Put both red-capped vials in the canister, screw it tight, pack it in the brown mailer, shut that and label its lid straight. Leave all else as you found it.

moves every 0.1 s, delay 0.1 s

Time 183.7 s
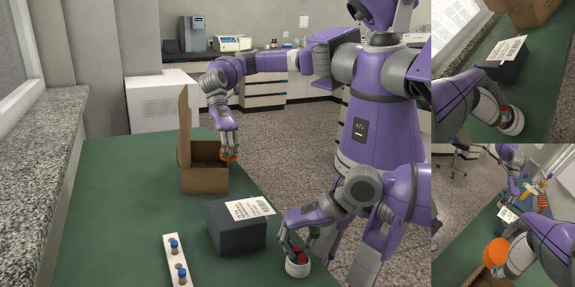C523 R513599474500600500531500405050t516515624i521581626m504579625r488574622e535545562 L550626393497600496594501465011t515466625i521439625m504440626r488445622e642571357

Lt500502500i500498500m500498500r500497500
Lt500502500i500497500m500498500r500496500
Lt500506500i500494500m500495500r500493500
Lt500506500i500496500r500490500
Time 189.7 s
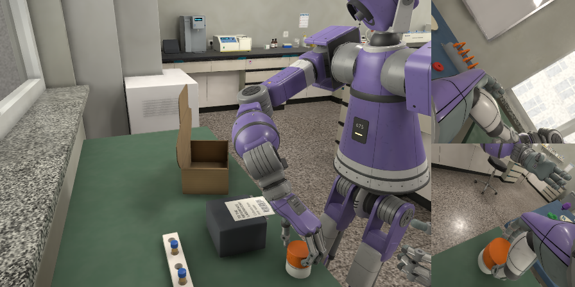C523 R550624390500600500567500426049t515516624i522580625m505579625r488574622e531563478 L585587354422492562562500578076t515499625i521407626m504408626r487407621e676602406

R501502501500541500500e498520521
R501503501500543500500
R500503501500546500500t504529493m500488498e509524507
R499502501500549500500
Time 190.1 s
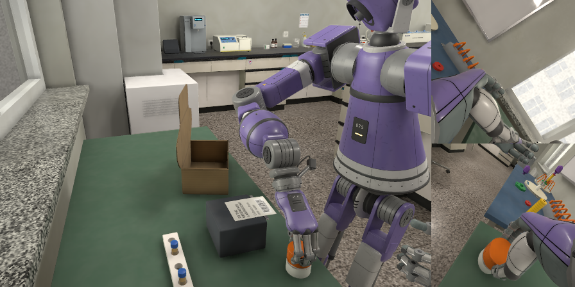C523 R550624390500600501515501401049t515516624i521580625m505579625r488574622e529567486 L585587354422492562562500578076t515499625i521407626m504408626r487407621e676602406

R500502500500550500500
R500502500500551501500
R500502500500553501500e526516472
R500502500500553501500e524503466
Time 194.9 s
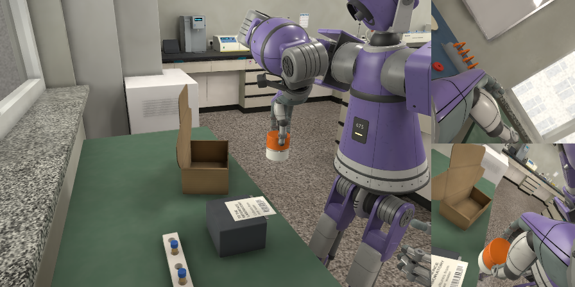C523 R543571432500600501499499600049t515516624i521580626m504579625r488574622e532512476 L585587354422492562562500578076t515499625i521407626m504408626r487407621e676602406

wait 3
B501500499
B501500498
B500499497
B500499497
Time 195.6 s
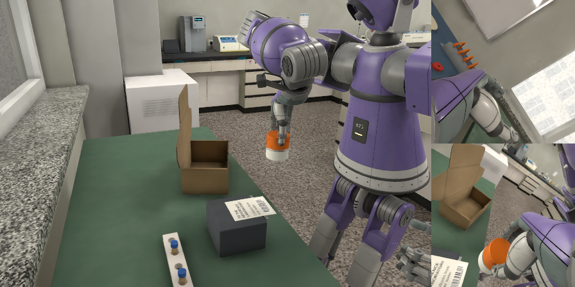C523 R542571432500600501500499600049t515516624i521580626m504579625r488574622e532512476 L585586354422492562563500578076t515499625i521407626m504408626r487407621e675602406

B500499497
B501498496
B501498495
B500498495
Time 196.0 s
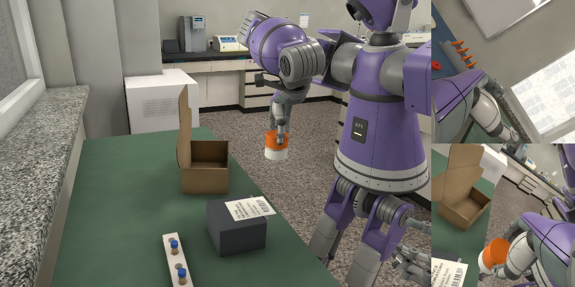C523 R542571433500600501501499600049t515516624i521580626m504579625r488574622e532512477 L583586355423492563563500577076t515499625i521407626m504408626r487407621e674602406

B500498495
B500497494
B501497493
B501497493
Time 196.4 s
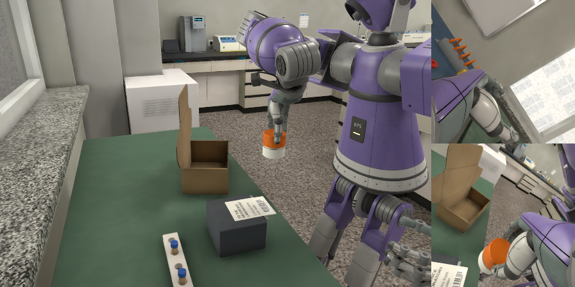C523 R541571435500600501503499600049t515516624i521580626m504579625r488574622e531512479 L581586356424492564565500576076t515499625i521407626m504408626r487407621e673602406

B501497492
Rt503529493 B500497492
B500497492
B501496491
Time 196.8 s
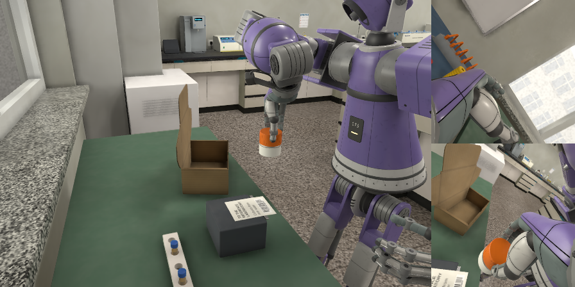C523 R539571438500600501505499600049t515516624i521580626m504579625r488574622e530512482 L577587358425492566566500575076t515499625i521407626m504408626r487407621e670602406

B501496491
B501496491
B501497491
B501497491
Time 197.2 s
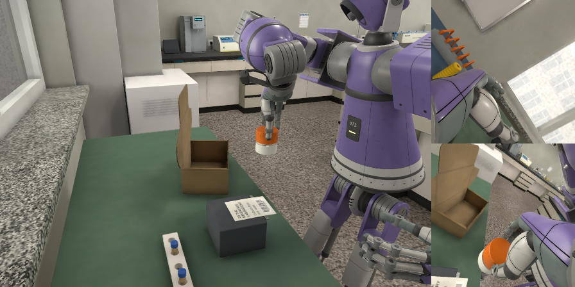C523 R537571441500600501508499600049t516516624i521580626m504579625r488574622e530512486 L573587360427492568568500573076t515499625i521407626m504408626r487407621e668602406

B500496491
B500496491
B501496491
B501496491
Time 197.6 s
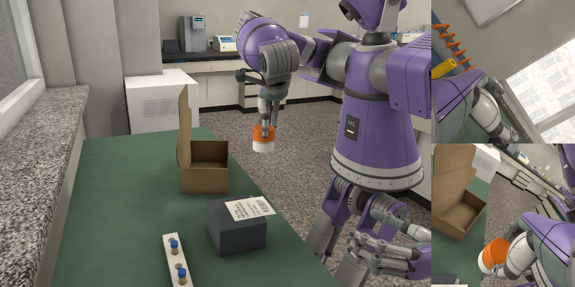C523 R535571445500600501510499599049t516516624i521580626m504579625r488574622e529512490 L569587363429492570570500571076t515499625i521407626m504408626r487407621e665602406

B501497491
B501497492
B500497492
B500496492
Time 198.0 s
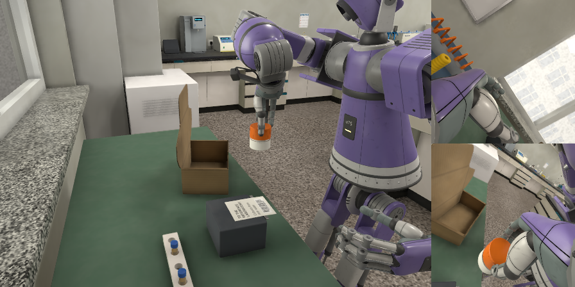C523 R533571448500600501513499599049t516516624i521580626m504579625r488574622e529512493 L565586365431492572572500569076t515499625i521407626m504408626r487407621e662602405

B501497492
B501497493
B501497493
B500497494
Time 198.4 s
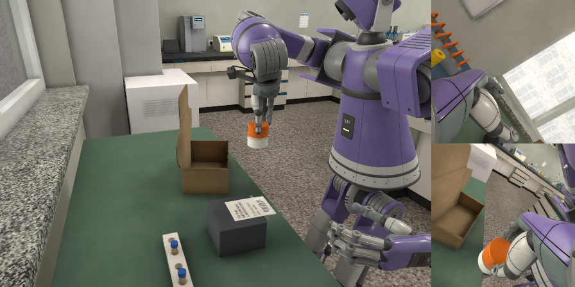C523 R532571451500600500515499599049t516516624i521580626m504579625r488574622e528512496 L562586368433492573574500568076t515499625i521407626m504408626r487407621e660602406

B500498494
B500498495
B501498495
B501498496
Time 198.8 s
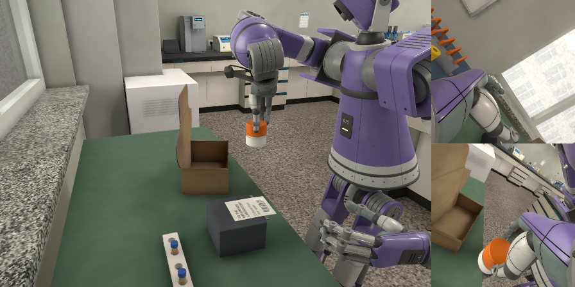C523 R531571454500600500517499599049t516516624i521580626m504579625r488574622e528512499 L560586370434492575575500566076t515499625i521407626m504408626r487407621e658602406

B500499496
B500499497
B500499498
B500499499
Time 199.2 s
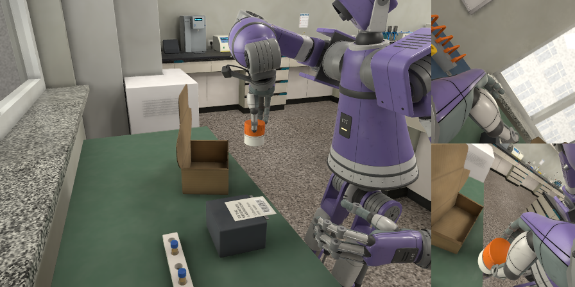C523 R531571455500600501518499598049t516516624i521580626m504579625r488574622e528512500 L558586371435492575576500565076t515499625i521407626m504408626r487407621e657602406

hold
B500500499
hold
B500500499
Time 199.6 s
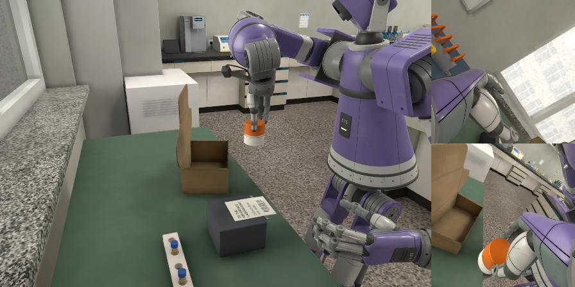C523 R530571456500600500518499598049t516516624i521580626m504579625r488574622e528512501 L558586371435492575576500565076t515499625i521407626m504408626r487407621e657602406

B500499498
B500499497
B501499497
B501498497
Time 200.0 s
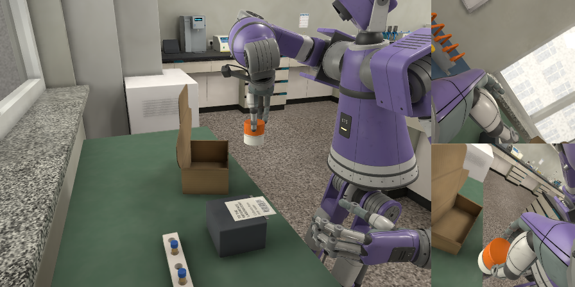C523 R530571456500600501519499598049t516516624i521580626m504579625r488574622e528512501 L557586372435492576576500565076t515499625i521407626m504408626r487407621e656602406

B500498496
B500498495
B500498494
B501497494
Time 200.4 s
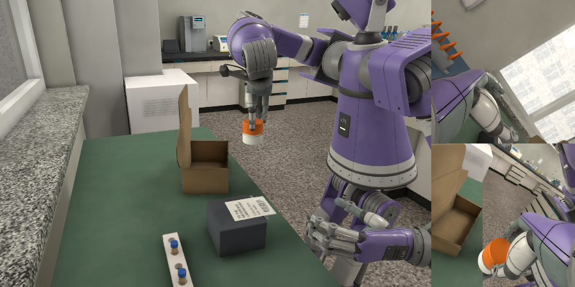C523 R530571458500600501520499598049t516516624i521580626m504579625r488574622e528512503 L556586373436492577577500564076t515499625i521407626m504408626r487407621e655602406

B501497494
B501497493
B500497492
B500497492
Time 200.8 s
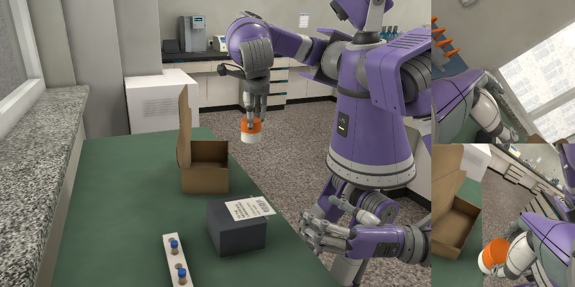C523 R528571461500600500522499598049t516516624i521580626m504579625r488574622e528512506 L553587375438492578578500563076t515499625i521407626m504408626r487407621e653602406

B500497492
B501497492
B501497492
B501496491
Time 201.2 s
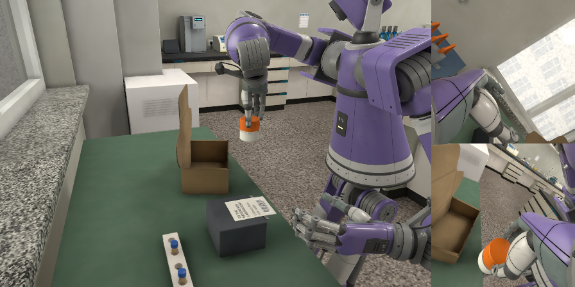C523 R528571464500600500524499597049t516516624i521580626m504579625r488574622e528512509 L550586378440492579580500561076t515499625i521407626m504408626r487407621e651602407

B501496491
Rt501529493m501488497 B501496491
B500497491
B500496491
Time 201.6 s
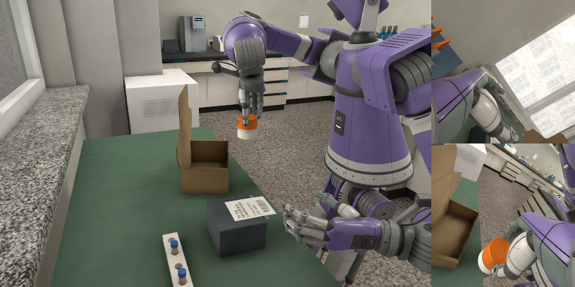C523 R526571468500600500527499596049t515516624i521580626m504579625r488574622e528512513 L546586381442492581581500558076t515499625i521407626m504408626r487407621e648602407

B501496491
B501496491
B501497491
B501497492
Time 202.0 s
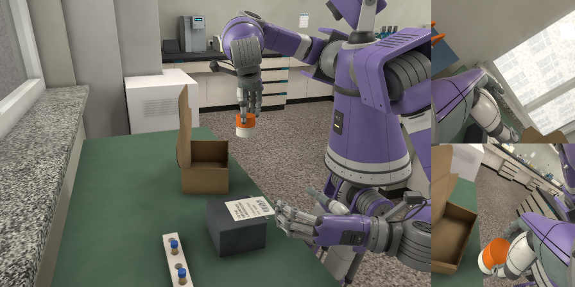C523 R525571472500600500529499596049t515516624i521580626m504579625r488574622e528512517 L543586385444492582583500556076t515499625i521407626m504408626r487407621e645602408

B501497492
B500497492
B500497492
B500497493
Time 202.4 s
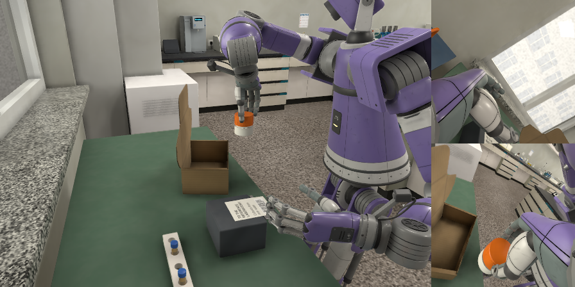C523 R524571475500600500532499595049t515516624i521580626m504579625r488574622e529512520 L540587387446492584584500554076t515499625i521407626m504408626r487407621e643602408

B501497493
B501497494
B501497494
B500498495
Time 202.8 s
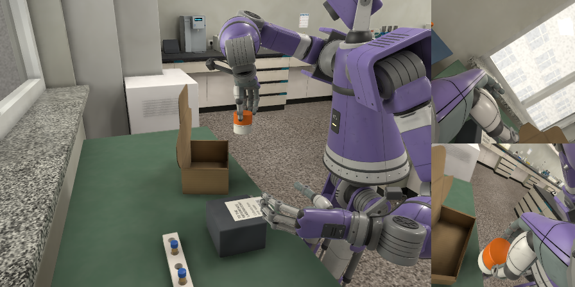C523 R524571478500600500534499594049t515516624i521580626m504579625r488574622e529512523 L538586390448492585585500552076t515499625i521407626m504408626r487407621e641602409

B500498495
B500498496
B500499497
B500499497
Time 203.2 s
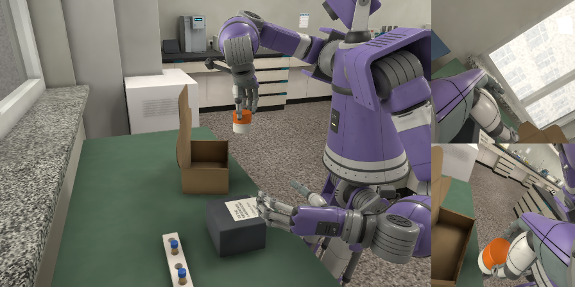C523 R524571480500600500535499594049t515516624i521580626m504579625r488574622e529512525 L536586392449492586586500551076t515499625i521407626m504408626r487407621e639602409

hold
B501499499
hold
hold
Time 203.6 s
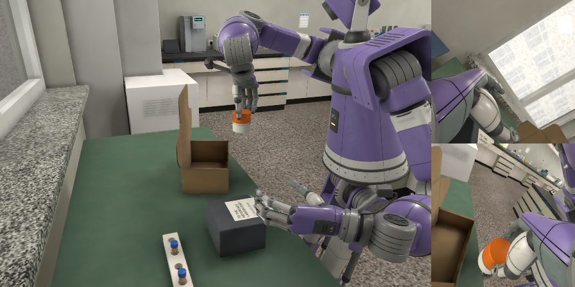C523 R523571481500600500536499593049t515516624i521580626m504579625r488574622e529512526 L535586393449492586586500551076t515499625i521407626m504408626r487407621e639602409

B500500499
B500500498
B500499497
B500498496
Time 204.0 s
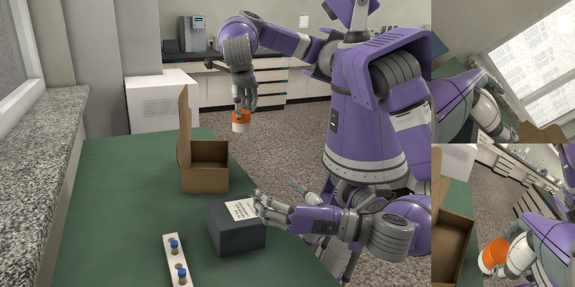C523 R523571481500600500536499593049t515516624i521580626m504579625r488574622e529512526 L535586393450492586586500550076t515499625i521407626m504408626r487407621e638602409

B500498495
B500498494
B501498494
B501497494
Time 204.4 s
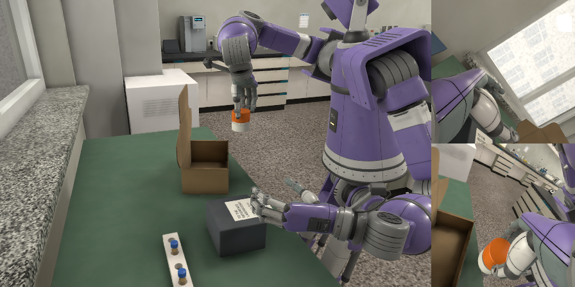C523 R523571483500600500537499593049t515516624i521580626m504579625r488574622e529512528 L533586395451492587587500549076t515499625i521407626m504408626r487407621e637602410

B501497493
Rt503529493 B500497492
B500497491
B501496491
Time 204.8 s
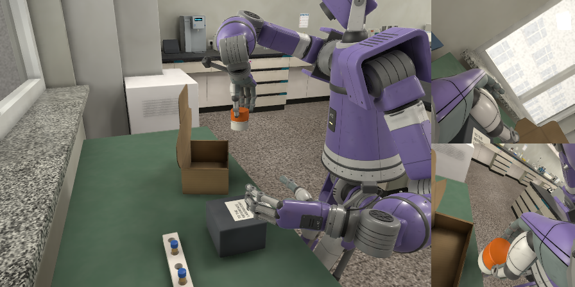C523 R522571486500600500539499592049t515516624i521580626m504579625r488574622e530512531 L531586398453492588588500547076t515499625i521407626m504408626r487407621e635602410

B501496491
R499500501 B501496492
B500496491
B500497491
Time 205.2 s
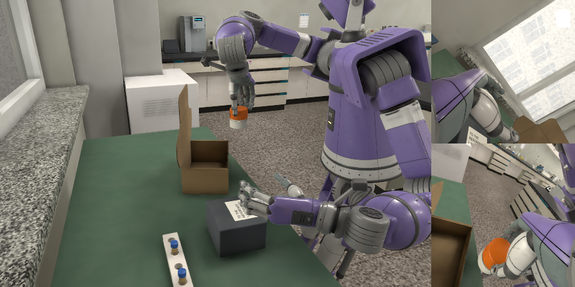C523 R522571490500600500541499591049t516516624i521580626m504579625r488574622e530512534 L528587402455492589589500545076t515499625i521407626m504408626r487407621e632602411

B501497491
B501497492
B501497493
B501497493
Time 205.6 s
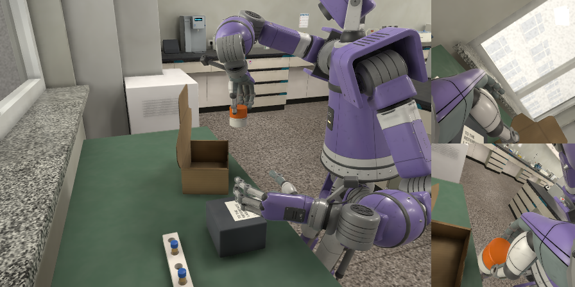C523 R521571494500600500544499590049t516516624i521580626m504579625r488574622e531512538 L525586405457492590590500543076t515499625i521407626m504408626r487407621e630602412

B500497493
B500497494
B500498495
B501498496
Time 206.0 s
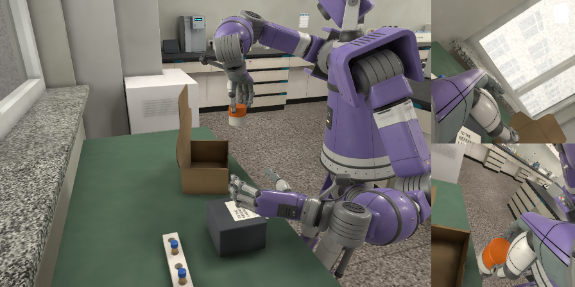C523 R521571497500600500546499589049t516516624i521580626m504579625r488574622e532512541 L523586408459492591591500541076t515499625i521407626m504408626r487407621e628602413

B501498496
B500499497
hold
hold
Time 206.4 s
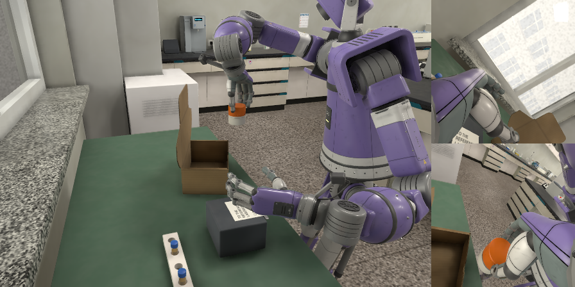C523 R521571498500600500547499588049t516516624i521580626m504579625r488574622e532512542 L522587410460492591592500540076t515499625i521407626m504408626r487407621e627602413

hold
hold
hold
hold
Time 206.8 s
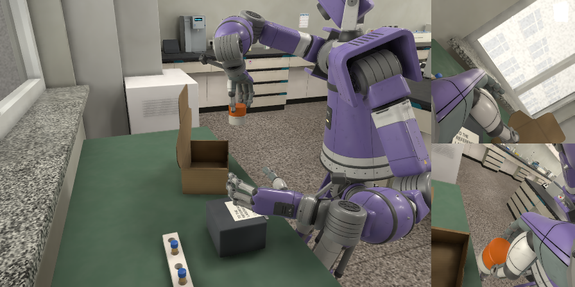C523 R521571498500600500547499588049t516516624i521580626m504579625r488574622e532512542 L522587409460492591592500540076t515499625i521407626m504408626r487407621e627602413

Rt501529493
hold
hold
L500500508501501500500
L501499517503502501500
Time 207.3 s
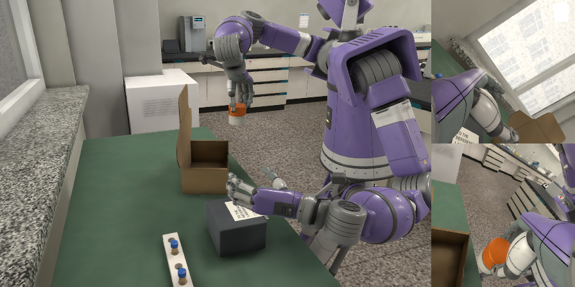C523 R521571498500600500547499588049t516516624i521580626m504579625r488574622e532512542 L522586410460492591592500540076t515499625i521407626m504408626r487407621e627602413

L502499530505503502500
L502498541507504502500
L502498550509505502500
L502498554510506503500
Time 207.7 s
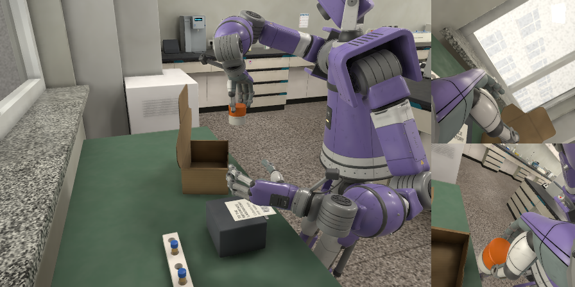C523 R521571498500600500547499588049t516516624i521580626m504579625r488574622e532512542 L523586421464485592593499536076t515499625i521407626m504408626r487407621e629604420

L502498557510506503500e507506524
L502498556509505503500e510499510
L502500556510506503500e508499508
L501503556510506503500e501502510
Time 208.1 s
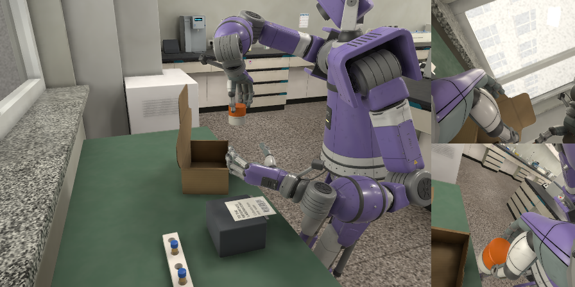C523 R521571498501600500547499588049t516516624i521580626m504579625r488574622e532512542 L524584445472470591596499528076t515499625i521407626m504408626r487407621e632607429

L498508555510506502500e496504509
L497512555509506502500e492505508
L496514551509505502500e488508519
L496515544508505502500
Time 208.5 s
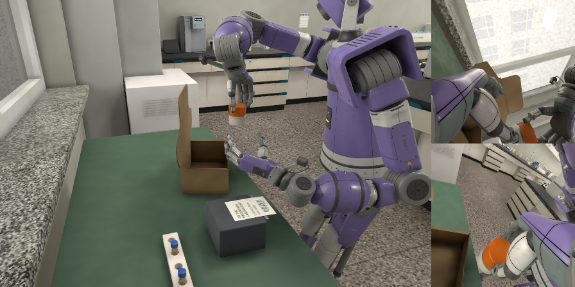C523 R521571498500600500547499588049t516516624i521580626m504579625r488574622e532512542 L524586469482456588598499520076t515499625i521407626m504408626r487407621e631608433

L497511534506504502500
L498506522503502501500
L499504510501501500500
hold
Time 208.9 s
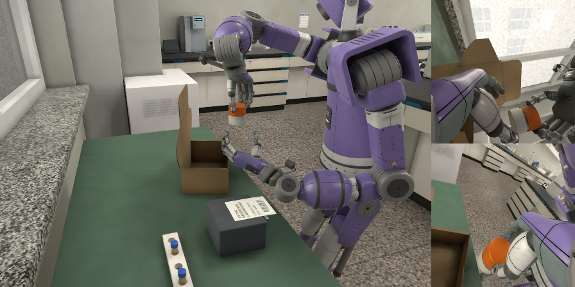C523 R521571498500600500547499588049t516516624i521580626m504579625r488574622e532512542 L523591483488447584599500515076t515499625i521407626m504408626r487407621e626611444

hold
hold
hold
hold
L501500500
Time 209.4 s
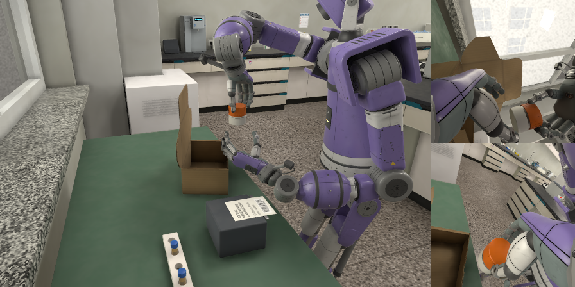C523 R521571498500600500547499588049t516516624i521580626m504579625r488574622e532512542 L523591484488447584599500514076t515499625i521407626m504408626r487407621e626611444

hold
hold
hold
L499496505t500497500i500503500m500504500r500505500
L499493511
